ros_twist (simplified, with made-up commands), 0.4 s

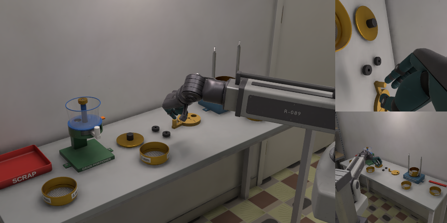R 648 13 111, 1 -58 -82, 100 1 0, 20, tips 15 30 122, 21 65 123, 4 65 123, -12 66 119, -28 67 108. Camera -3 1144 765, 47 -77 -44, -85 -52 0

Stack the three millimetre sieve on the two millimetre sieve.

twist: {linear: {x: -0.044, y: 0.227, z: -0.054}, angular: {x: -0.14, y: -0.01, z: 0.14}}
gripper: {position: 0.020}
thumb: {thumb_x: 0.000, thumb_y: 0.000, thumb_z: 0.000}
index: {index_x: 0.000, index_y: 0.000, index_z: 0.000}
middle: {middle_x: 0.000, middle_y: 0.000, middle_z: 0.000}
ring: {ring_x: 0.000, ring_y: 0.000, ring_z: 0.000}
little: {little_x: 0.000, little_y: 0.000, little_z: 0.000}
